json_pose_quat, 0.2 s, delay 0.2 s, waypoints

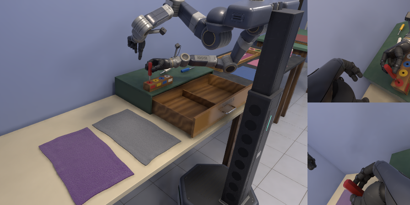R 449 241 1041, -24 96 -14, 97 25 0, 18, tips 16 29 124, 24 62 126, 7 62 125, -10 42 56, -22 41 51. L 419 357 1154, 21 -14 -97, -82 52 -25, 46, tips 15 -17 124, 24 -78 125, 6 -77 125, -10 -40 66, -21 -39 60. Base. Camera -460 1159 1538, 60 -63 -49, -71 -70 4
{"right": {"position": [0.449, 0.241, 1.041], "rotation": [0.518, -0.463, -0.595, -0.404], "gripper": 0.018, "thumb": [0.016, 0.029, 0.124], "index": [0.024, 0.062, 0.126], "middle": [0.007, 0.062, 0.125], "ring": [-0.010, 0.042, 0.056], "little": [-0.022, 0.041, 0.051]}, "left": {"position": [0.419, 0.357, 1.154], "rotation": [0.060, -0.477, 0.870, -0.113], "gripper": 0.046, "thumb": [0.015, -0.017, 0.124], "index": [0.024, -0.078, 0.125], "middle": [0.006, -0.077, 0.125], "ring": [-0.010, -0.040, 0.066], "little": [-0.021, -0.039, 0.060]}, "base": [0.000, 0.000, 0.000]}

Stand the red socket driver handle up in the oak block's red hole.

{"right": {"position": [0.448, 0.241, 1.030], "rotation": [0.516, -0.468, -0.596, -0.400], "gripper": 0.003, "thumb": [0.018, 0.042, 0.121], "index": [0.023, 0.054, 0.123], "middle": [0.006, 0.057, 0.123], "ring": [-0.011, 0.043, 0.056], "little": [-0.021, 0.041, 0.051]}, "left": {"thumb": [0.015, -0.016, 0.124], "index": [0.024, -0.077, 0.126], "ring": [-0.010, -0.041, 0.066]}, "base": [0.001, 0.000, 0.000]}
